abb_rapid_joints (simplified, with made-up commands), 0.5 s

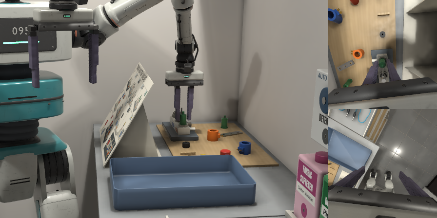R joints 116 6 -91 76 115 -97 72, 440 24 332, 0 0 -100, 0 -100 0, 128. L joints 136 40 99 116 68 42 21, 56 596 89, 0 0 -100, -28 -96 0, 31. Torso joints 383. Base. Camera 1617 -382 566, -84 48 -24, 49 87 2
T_ROB_R: MoveAbsJ [116.1,5.7,-91.3,75.9,115.1,-97.5,71.6], v10, fine, tool0;
T_ROB_R: g_MoveTo 128.0;
T_ROB_L: MoveAbsJ [135.8,40.1,98.9,115.5,67.7,41.6,21.0], v10, fine, tool0;
T_ROB_L: g_MoveTo 31.4;
Set_torso [382.8];
Set_base [0.0,0.0,0.0];

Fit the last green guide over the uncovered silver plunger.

T_ROB_R: MoveAbsJ [116.1,5.6,-91.3,75.7,115.1,-97.5,71.6], v10, fine, tool0;
T_ROB_L: MoveAbsJ [135.4,34.8,89.7,111.3,60.5,53.7,26.2], v150, fine, tool0;
T_ROB_L: g_MoveTo 40.4;
Set_base [-0.1,0.0,0.0];
